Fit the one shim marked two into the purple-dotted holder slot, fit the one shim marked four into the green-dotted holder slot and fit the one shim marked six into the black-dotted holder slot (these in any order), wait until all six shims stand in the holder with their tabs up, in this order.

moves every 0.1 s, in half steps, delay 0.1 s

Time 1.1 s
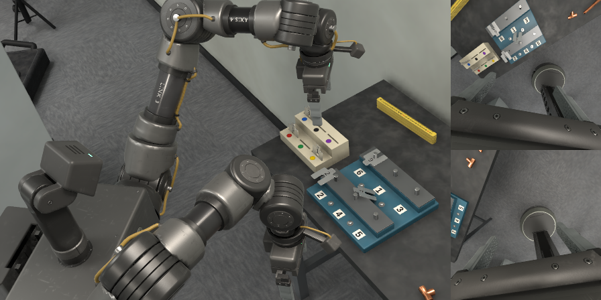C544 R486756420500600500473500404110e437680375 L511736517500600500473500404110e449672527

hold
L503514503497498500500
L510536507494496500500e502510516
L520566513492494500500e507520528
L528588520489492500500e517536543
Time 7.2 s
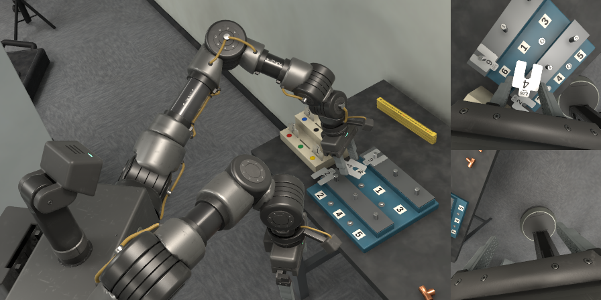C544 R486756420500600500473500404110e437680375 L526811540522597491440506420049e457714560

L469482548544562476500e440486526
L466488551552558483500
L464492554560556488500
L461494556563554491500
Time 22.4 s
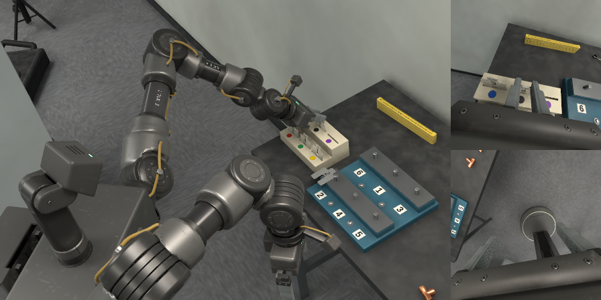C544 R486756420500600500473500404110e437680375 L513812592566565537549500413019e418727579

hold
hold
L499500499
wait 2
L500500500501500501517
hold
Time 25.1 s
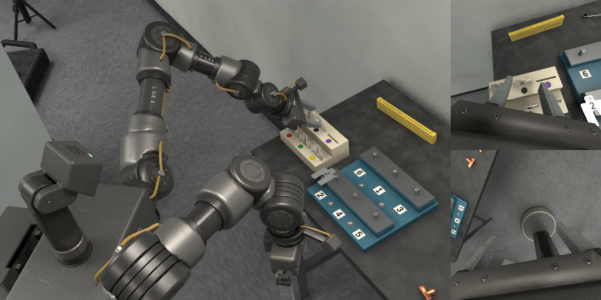C544 R486756420500600500473500404110e437680375 L510807586563572530507533406056e415720577

L497496480542562540505
L497496480544562538500
L497498480542562537503
L498500479539566534500
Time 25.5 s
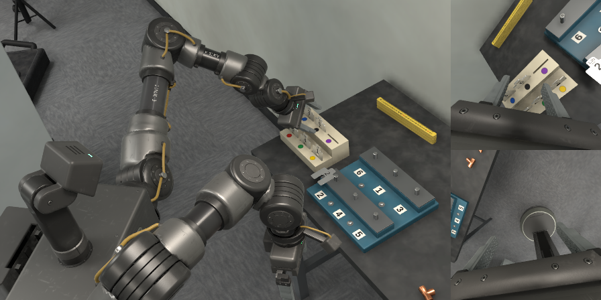C544 R486756420500600500473500404110e437680375 L509806582555579527459554427064e419716575

L499502477535570530500
L499502475530574523500
L499504475528578520500
L499506472525578518500
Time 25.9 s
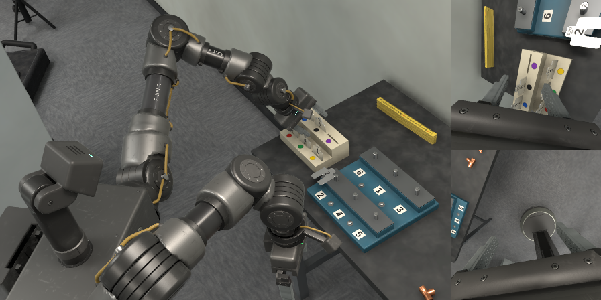C544 R486756420500600500473500404110e437680375 L509806578551584521422555469064e422714574

L499508472525578518500
L498506473523578519500
L499506475523580519500
L496508475523580519500
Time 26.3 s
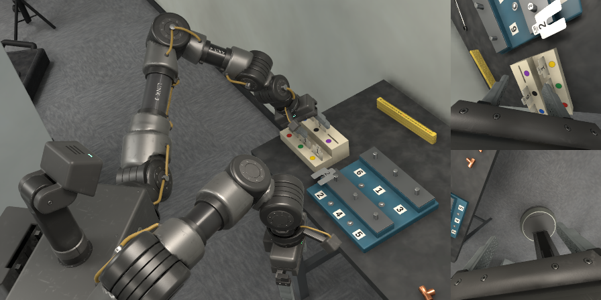C544 R486756420500600500473500404110e437680375 L509808572547588508413545522064e424712573

L498508473525580518500
L495506473523580519500
L495506476523580519500
L495506476523578519500
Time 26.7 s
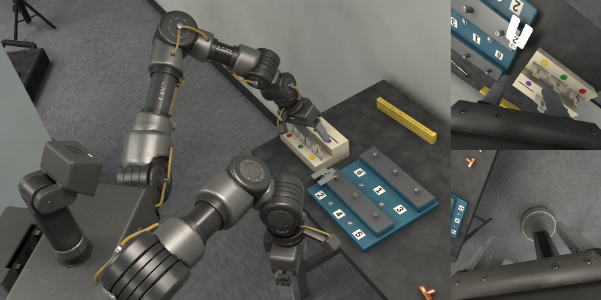C544 R486756420500600500473500404110e437680375 L508809567537593499435527571064e429710571

L495508476523578519500e549478474
L494508478523578519500e551474469
L495506479523580519500e555474464
L495506479522580518500e557474460
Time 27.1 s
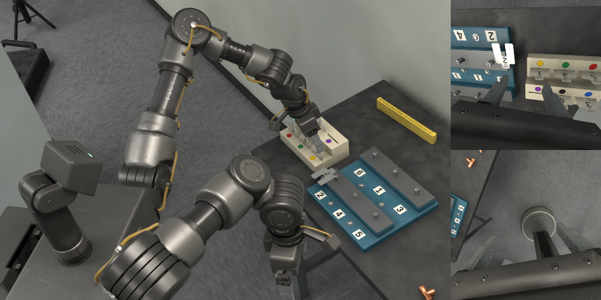C544 R486756420500600500473500404110e437680375 L507811563524597498479507597064e438707567

L495506479522580518500e558472456
L496510477520578516500
L496512477518578516500
L495520473510578515500
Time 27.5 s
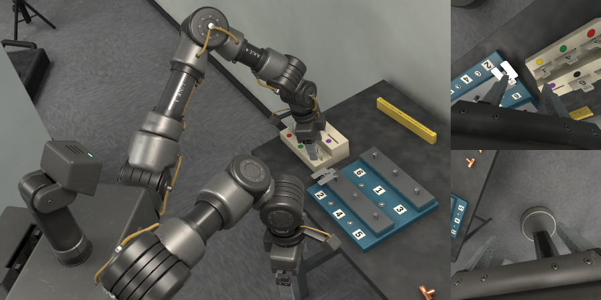C544 R486756420500600500473500404110e437680375 L506813559512599502532494594064e449702558

L496526469503576514500
L498530468499572513500
L498528473498564511500
L499520480497548509500
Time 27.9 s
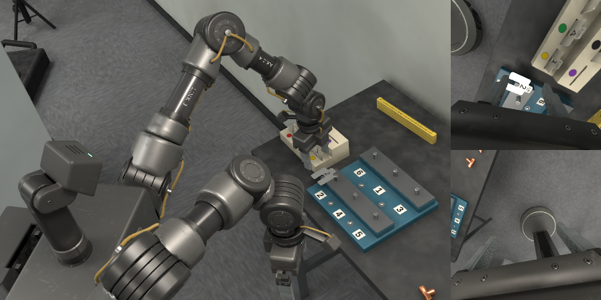C544 R486756420500600500473500404110e437680375 L506818553503600501575497566064e458701552

L498514487497532506500
L498506493500516503500
hold
hold
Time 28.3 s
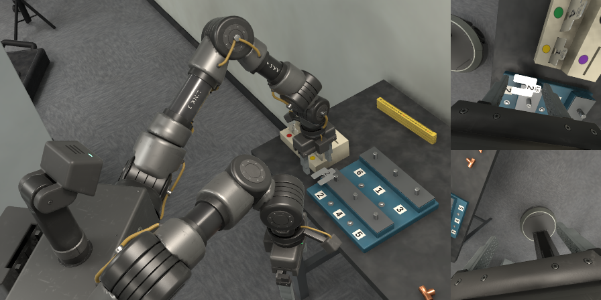C544 R486756420500600500473500404110e437680375 L506820551500600500586500550064e463703549

hold
L499516501500500500494
L499530501
L497532500
L499524501
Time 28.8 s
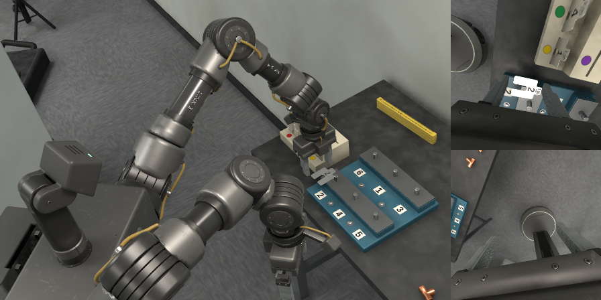C544 R486756420500600500473500404110e437680375 L505823551500600500586500550058e464704549

L500518500
L500514500
L500508500
hold
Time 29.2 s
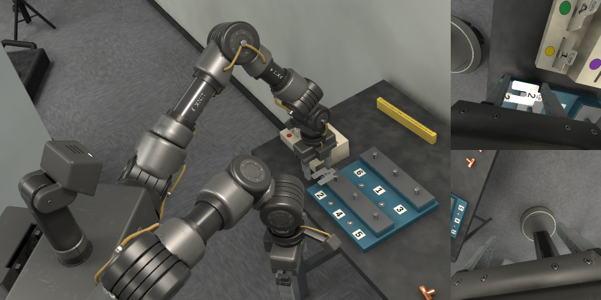C544 R486756420500600500473500404110e437680375 L505827551500600500586500550058e465707550

hold
L499498499500500500460
L499498499500500500460
L499498499500500500460
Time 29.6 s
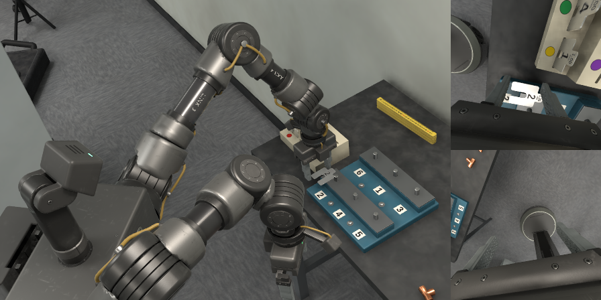C544 R486756420500600500473500404110e437680375 L505828551500600500586500550057e465708550

L500500500500500500490
L500500500500500500490
L500500500500500500490
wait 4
L499482499
L499464499
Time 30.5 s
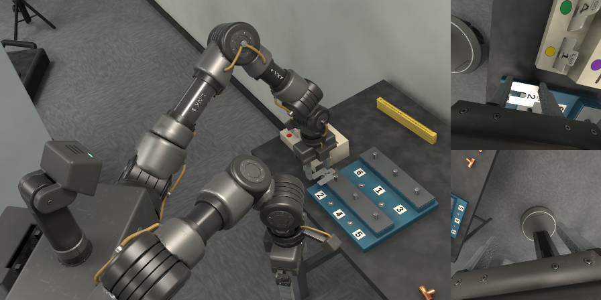C544 R486756420500600500473500404110e437680375 L505828551500600500586500550049e465708550

L501452499
L499454499500496500500
L501464496500486500500
L505476491500472500500
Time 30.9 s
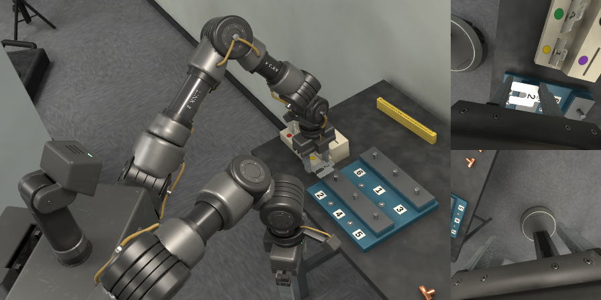C544 R486756420500600500473500404110e437680375 L505819551500600500586500552049e462702549

L511486485499452499500
L515492481499434499500
L515496478500424497500
L515496478500422497500
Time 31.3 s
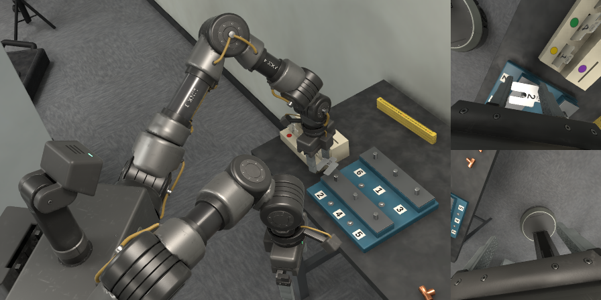C544 R486756420500600500473500404110e437680375 L507816548501600500562500578049e461701550

L515496478498420496500
L516496480498422496500
L516496480500422497500
L515496478500422497500
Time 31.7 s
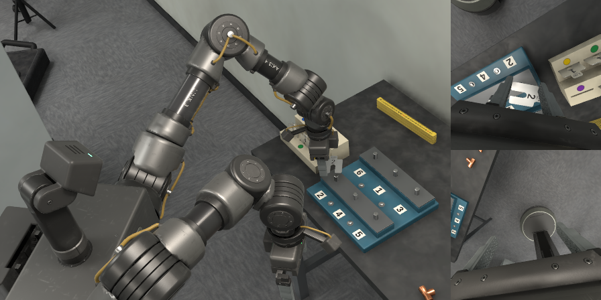C544 R486756420500600500473500404110e437680375 L510816544503600500514499599049e461704551

L518496478500420497500
L516496477498422496500
L516498480497420497500
L515498478496420496500
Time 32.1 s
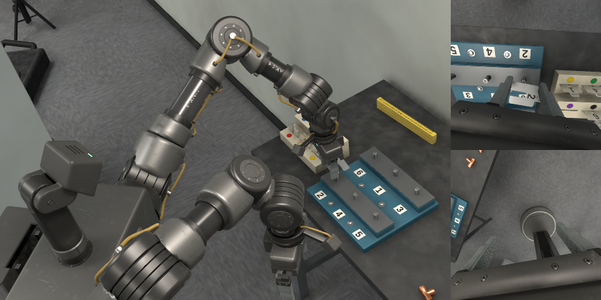C544 R486756420500600500473500404110e437680375 L514815540505600502462500592049e463706551

L516500477496420496500
L516500477496420496500
L516500477496422496500
L515500478496422496500
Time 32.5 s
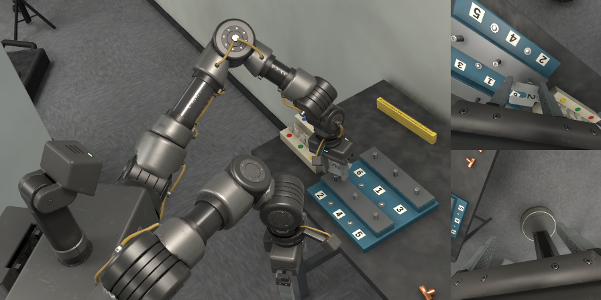C544 R486756420500600500473500404110e437680375 L517815536506600502419504559049e465708551

L516502480497422494500
L516502480496420496500
L516502480496420496500
L516500477494420495500
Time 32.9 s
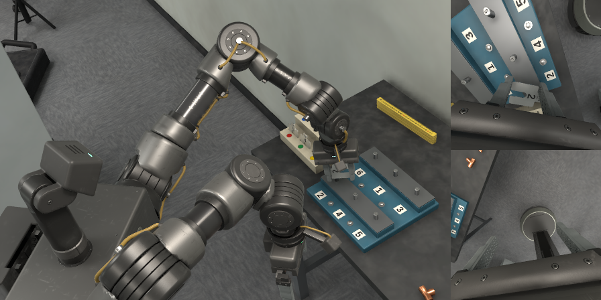C544 R486756420500600500473500404110e437680375 L520816532507600503401507509049e467711550

L513500480497428494500
L512502481496436496500
L509508487497450497500
L507516493497466497500
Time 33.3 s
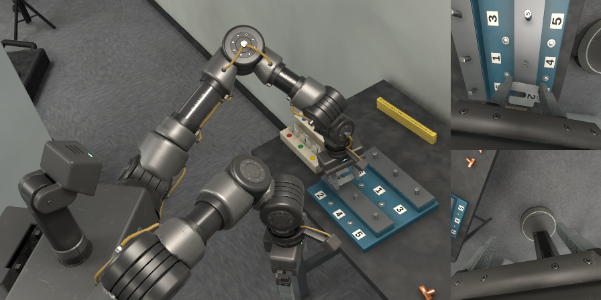C544 R486756420500600500473500404110e437680375 L523816528509600504408510463049e470712548

L503522497499484499500
L501522499
L499514499
L499504499500500500500
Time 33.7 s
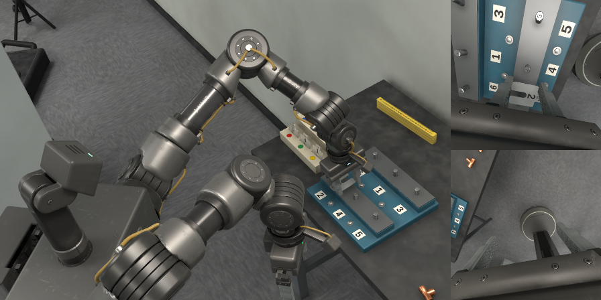C544 R486756420500600500473500404110e437680375 L524820528509599505412510453049e472715548

L499500499
hold
hold
L501510499
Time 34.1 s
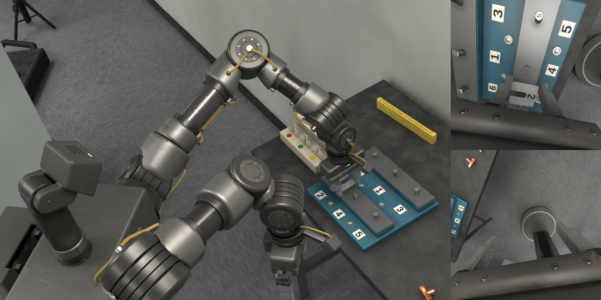C544 R486756420500600500473500404110e437680375 L524820527509599505412510453049e472715548

L501520499501498501500
L501526499
L501526499
L500522500
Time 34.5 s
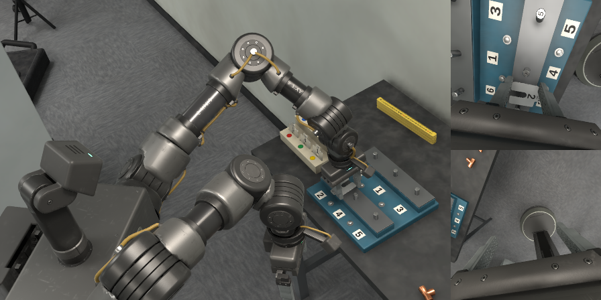C544 R486756420500600500473500404110e437680375 L524824527508600505413510452049e474717546

L499516499
hold
L499502499
hold
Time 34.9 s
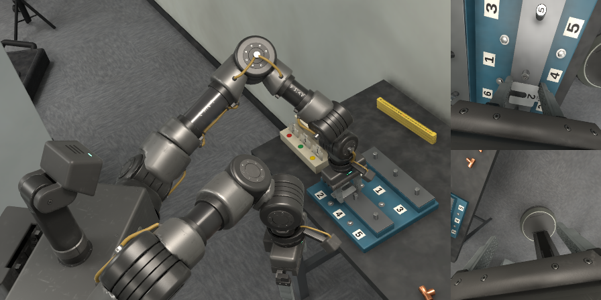C544 R486756420500600500473500404110e437680375 L524827527508600505413510452049e475719546

hold
L500500500500500500514
L500500500500500500509
hold
hold
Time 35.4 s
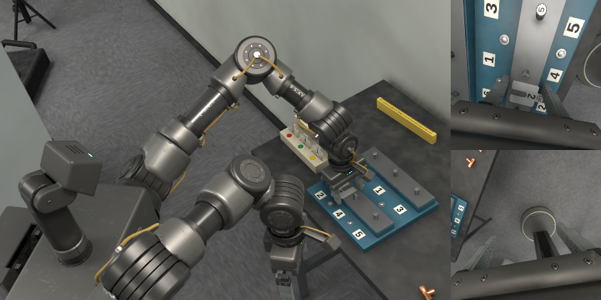C544 R486756420500600500473500404110e437680375 L524827527508600505413510452058e475719546

L500488500501504499500
L500472500504510496500
L497462500508520494497
L494468500511528494500
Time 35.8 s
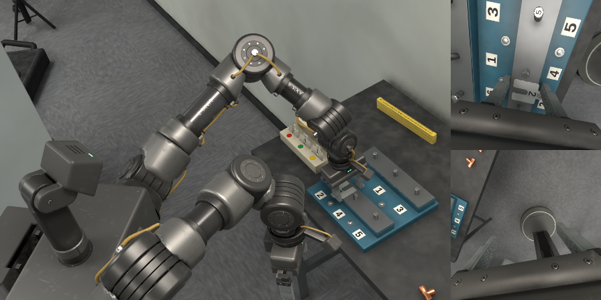C544 R486756420500600500473500404110e437680375 L524824527510599506411512456055e474717546

L489482500515540492493
L486496500522552491500
L483500501527562489494
L482502499528564488500
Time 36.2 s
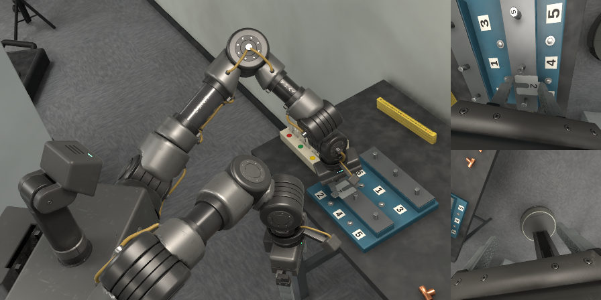C544 R486756420500600500473500404110e437680375 L522821527519597514403521486042e472713546

L480500498528564488494
L480502498529560489500
L483502498529556492500
L482506499532554495500
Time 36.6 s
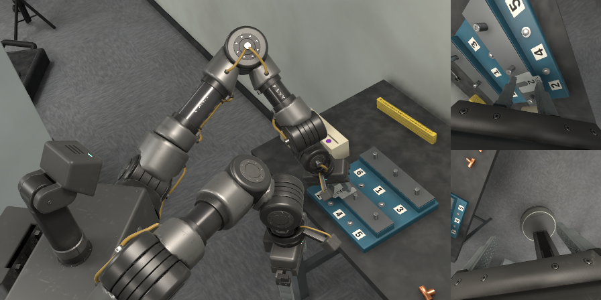C544 R486756420500600500473500404110e437680375 L518821527534592521409526531036e471711546

L482506499535554495500
L479506499539554496500
L479506496541554494500
L479506496539552496500
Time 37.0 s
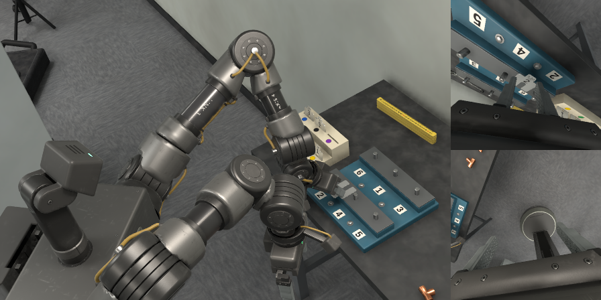C544 R486756420500600500473500404110e437680375 L514822527546584529428516568036e475711543

L483506498532542498500
L487504499524530498500
L493502499516520498500
hold
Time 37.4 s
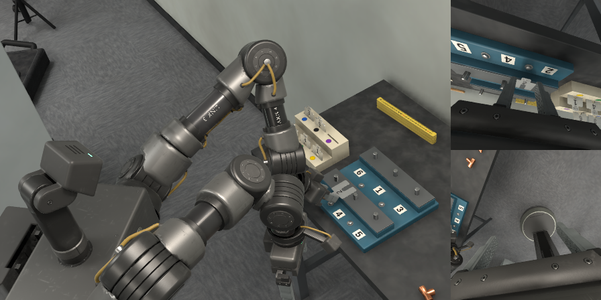C544 R486756420500600500473500404110e437680375 L511823527555577532449501586036e480714536

hold
hold
L501508501
L504516504
L509520505
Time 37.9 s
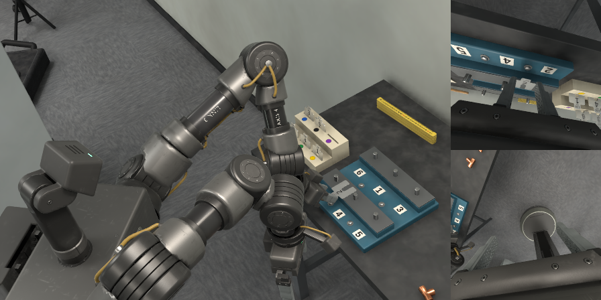C544 R486756420500600500473500404110e437680375 L511824527556576532451500587036e481715536

L509516505
L507512504
L507510504
hold
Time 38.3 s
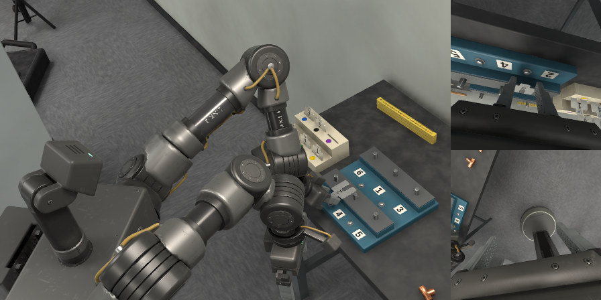C544 R486756420500600500473500404110e437680375 L513827528556577532451500587036e481718538

hold
hold
L500500500500500500464
hold
hold
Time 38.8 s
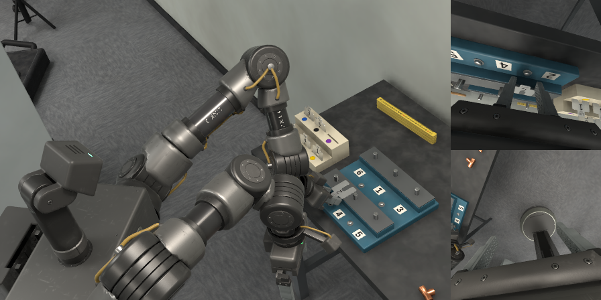C544 R486756420500600500473500404110e437680375 L514828528556577532451500587036e481719538

hold
hold
hold
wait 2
L496478499
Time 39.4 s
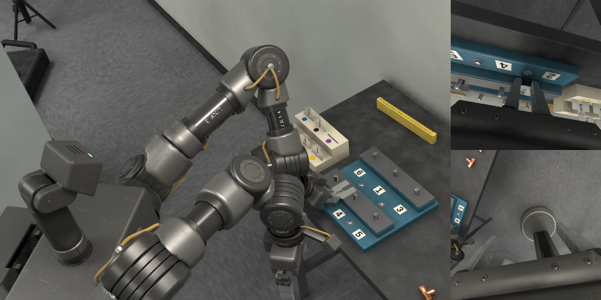C544 R486756420500600500473500404110e437680375 L514828528556577532451500587019e481719538

L494456497499498499500
L493446502491490495500
L496450510483476489500
L499458524470458480500
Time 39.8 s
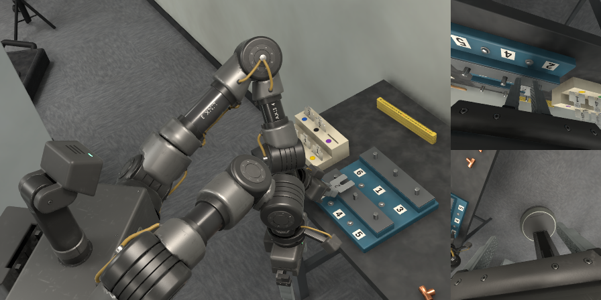C544 R486756420500600500473500404110e437680375 L513821528556577531447504585019e478713540

L504462534459444473500
L504466539452436469500
L504464542452436469500
L503464541454436468500
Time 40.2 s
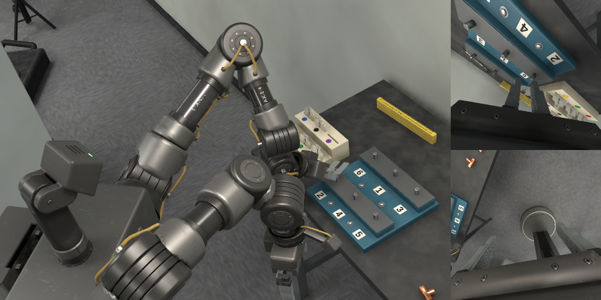C544 R486756420500600500473500404110e437680375 L513813535558575532424536554019e468709549

L503466541452436466500
L504470542451436468500
L506476544449438469500e436510547
L506480547448438468500e434516547
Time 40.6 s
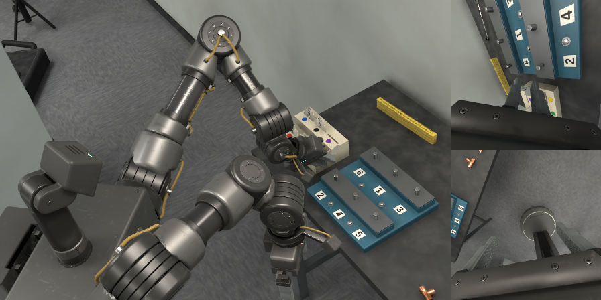C544 R486756420500600500473500404110e437680375 L514807543560572533423563503019e456710559

L504484548447438466500e432522546
L503484547447440466500
L504484548449440466500
L503484547449440466500
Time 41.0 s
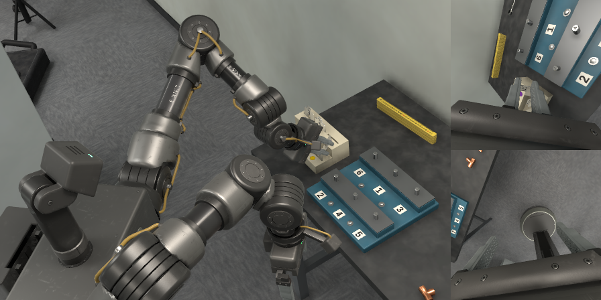C544 R486756420500600500473500404110e437680375 L515804552563570533448570450019e442714568

L504484548448440468500
L504484548447440466500
L504482548448442468500
L503484547448442465500e470488505
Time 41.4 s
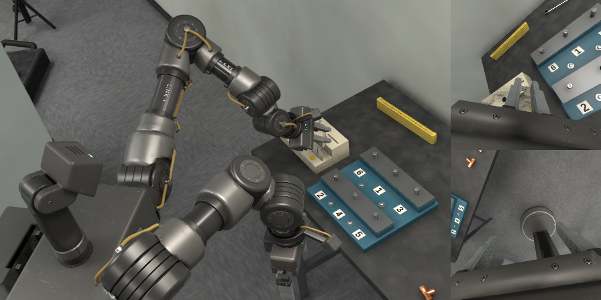C544 R486756420500600500473500404110e437680375 L516801561565568535491552415019e433714571

L503486547449442466500
L503500547452446469500
L506512547457452473500
L506524541465464479500
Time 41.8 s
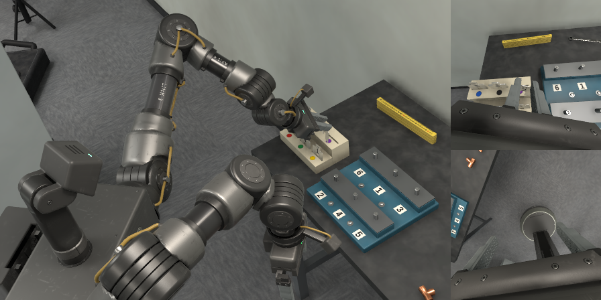C544 R486756420500600500473500404110e437680375 L516800571566565537533519408019e428713573

L507528534474474484500
L508524521485486489500
L509518511
L506510503
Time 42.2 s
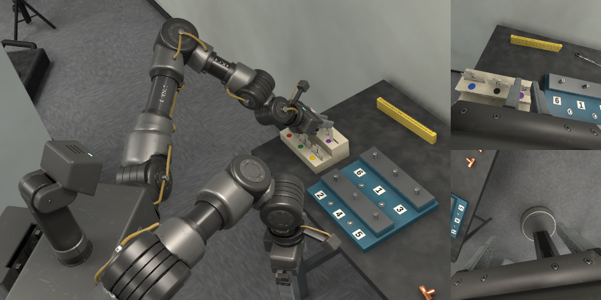C544 R486756420500600500473500404110e437680375 L518804577567564538549500413019e427718575

L503504500500500500500
hold
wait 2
L503502503
L507504504
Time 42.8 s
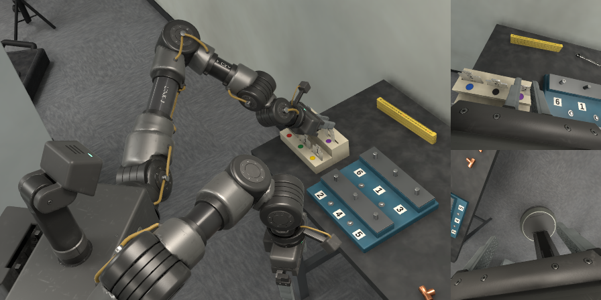C544 R486756420500600500473500404110e437680375 L518806577567564538549500413019e428719575

L509508505
L507506504
L507506504
L507504504
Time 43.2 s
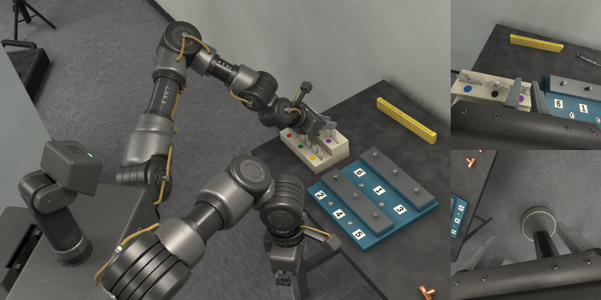C544 R486756420500600500473500404110e437680375 L520807578567564537549500413019e428721575

L506504503
hold
L500504500
L500506500
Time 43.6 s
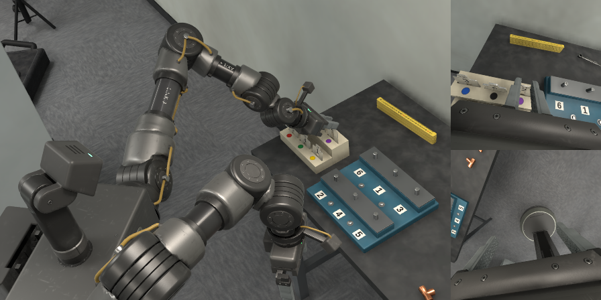C544 R486756420500600500473500404110e437680375 L521808579567564537549500413019e429722576

L500510500
L499512499
L499512499500500497500
L499512499
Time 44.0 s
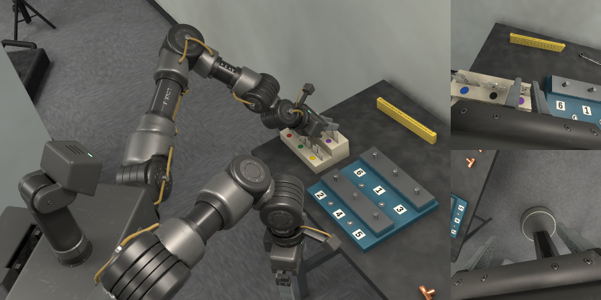C544 R486756420500600500473500404110e437680375 L521810579567564538549500413019e429724576

L499512499
L499512499
L500510500
L500510500
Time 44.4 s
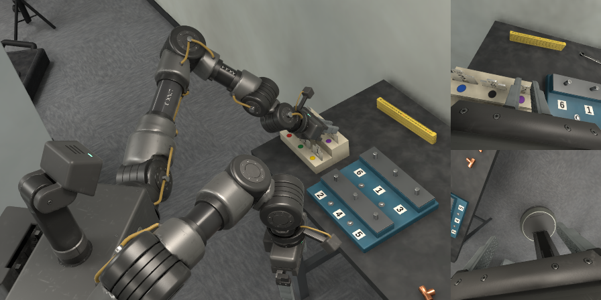C544 R486756420500600500473500404110e437680375 L521812579568564537549500413019e430725576

hold
hold
hold
L499500499500500500517
hold
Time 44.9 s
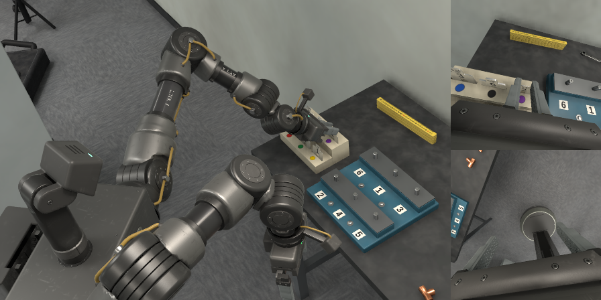C544 R486756420500600500473500404110e437680375 L521813579568563538549500413019e430726576

hold
hold
hold
hold
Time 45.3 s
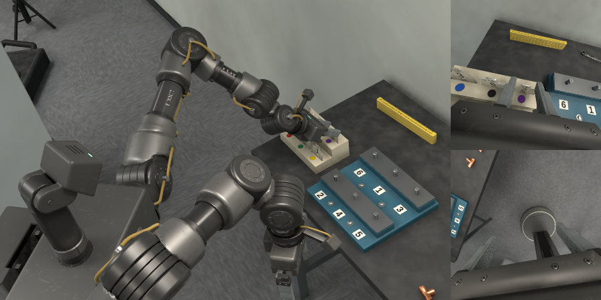C544 R486756420500600500473500404110e437680375 L521814579568563538549500413036e430726576

L496490496
L484472491
L475452485
L465436481
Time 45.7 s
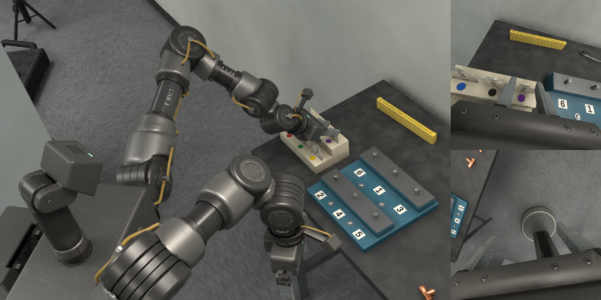C544 R486756420500600500473500404110e437680375 L520812578568563538549500413036e429724576

L463424479
L461418477
L465422479
L470432483
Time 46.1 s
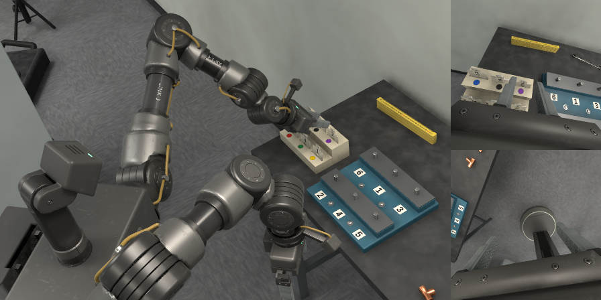C544 R486756420500600500473500404110e437680375 L513798574568563538549500413036e423711573

L477448487
L483464492
L491480495
hold
